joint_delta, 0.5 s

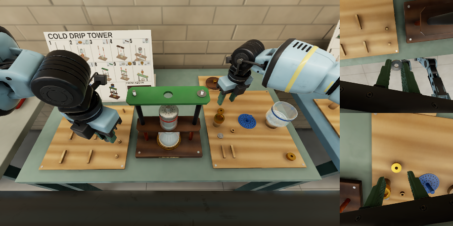R joints 104 35 -92 79 -97 80 -156, 581 -229 86, 0 1 -100, 35 -94 -1, 46. L joints 133 44 -112 131 94 -74 64, 368 171 186, 0 0 -100, -34 -94 0, 21. Torso joints 421. Base. Head 0 55. Camera 179 0 569, 57 0 -82, 0 -100 0

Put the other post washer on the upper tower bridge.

R469487488474484465494500 L584421604395669415475494 B500500500
